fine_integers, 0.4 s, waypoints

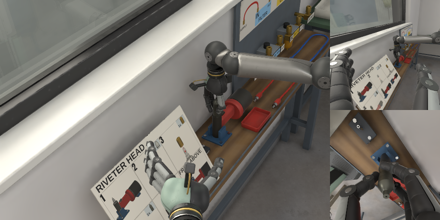R 601 -253 144, 0 -1 -100, 69 -72 1, 23, tips 0 -19 144, 23 -1 143, 0 21 146, -23 4 145. L 465 334 484, 41 -91 -7, -90 -39 -21, 126, tips 0 76 145, 23 -74 147, 0 -74 147, -23 -74 147. Base. Camera 190 906 1127, 37 -69 -62, -91 -42 -8
60148,-25267,14448,29114,11655,-3,2255,0,-1917,14353,2303,-85,14266,0,2108,14616,-2303,416,14485,46453,33448,48392,15033,-12166,16121,12610,0,7575,14486,2303,-7410,14652,0,-7410,14652,-2303,-7410,14652,0,0,0

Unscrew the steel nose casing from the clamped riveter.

59898,-25286,14564,21615,22709,109,606,0,1157,12737,2303,-984,13825,0,-174,13758,-2303,-726,13946,46472,33423,48392,15035,-12184,16123,12610,0,7576,14485,2303,-7410,14652,0,-7410,14652,-2303,-7410,14652,19,9,6
